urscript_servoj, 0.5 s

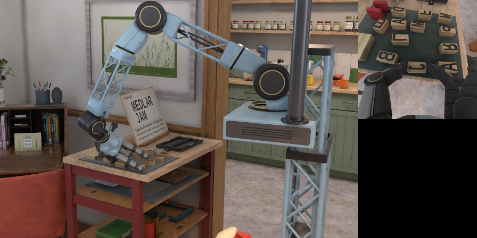R joints -14 59 7 97 126 -61 66, 683 31 32, -6 -69 -72, -100 8 2, 47, tips 0 -37 176, 30 120 160, 0 33 178, -30 121 161. Torso joints 637. Base. Camera -229 1670 616, 36 -91 -21, -93 -37 1
servoj([-0.2384, 1.0298, 0.1258, 1.6931, 2.1943, -1.0631, 1.1485])
rq_move(176)
set_thumb([0.000, -0.037, 0.176])
set_index([0.030, 0.120, 0.160])
set_middle([0.000, 0.033, 0.178])
set_ring([-0.030, 0.121, 0.161])
set_torso([0.637])
set_base([0.000, 0.000, 0.0000])

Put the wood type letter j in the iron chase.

servoj([-0.2341, 1.0080, 0.1298, 1.7043, 2.1984, -1.0712, 1.1394])
rq_move(182)
set_thumb([0.000, -0.036, 0.176])
set_index([0.030, 0.116, 0.164])
set_middle([0.000, 0.031, 0.177])
set_ring([-0.030, 0.116, 0.164])
set_base([0.000, 0.000, -0.0004])
